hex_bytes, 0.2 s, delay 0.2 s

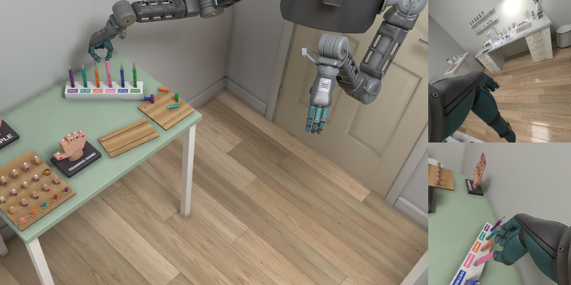R -334 1356 1561, 6 100 0, -100 6 -3, 17, tips 14 31 123, 23 63 125, 6 64 125, -10 40 66. L 389 1165 1124, 0 100 0, 19 0 98, 96, tips 15 12 123, 21 -106 124, 4 -106 125, -13 -107 122. Base. Camera 2301, 5 76 65, 100 -7 0

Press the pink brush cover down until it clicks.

800800800800800800CA38147ED810800800800800800800800800800800800800800800800000800800800800800800800800800800800800800800800
